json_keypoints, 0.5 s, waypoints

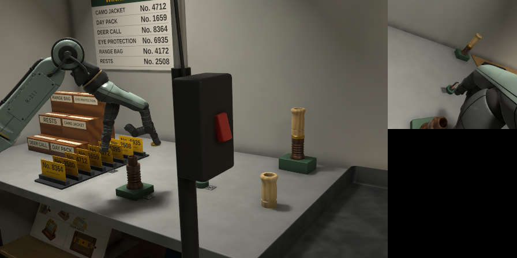R 366 -418 938, 1 -1 -100, 56 -83 2, 79, tips 20 -10 148, 20 122 150, 7 54 100, -14 50 96. Base. Camera -516 -881 1195, 92 31 -23, 31 -95 -4
{"arm": {"points": [364.9, -416.8, 1057.9, 338.6, -377.3, 937.2, 394.2, -458.8, 938.7], "thumb": [19.6, -9.8, 148.4], "index": [20.5, 122.0, 149.5], "middle": [7.5, 54.1, 99.8], "ring": [-14.0, 49.6, 95.6]}, "base": [0.0, 0.0, 0.000]}

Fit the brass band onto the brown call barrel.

{"arm": {"points": [380.3, -413.1, 1056.3, 354.4, -378.1, 935.7, 407.7, -450.8, 936.9], "thumb": [19.5, -3.7, 148.6], "index": [19.6, 119.2, 149.5], "middle": [7.8, 52.1, 89.7], "ring": [-13.2, 48.0, 79.3]}, "base": [0.1, 0.0, 0.000]}
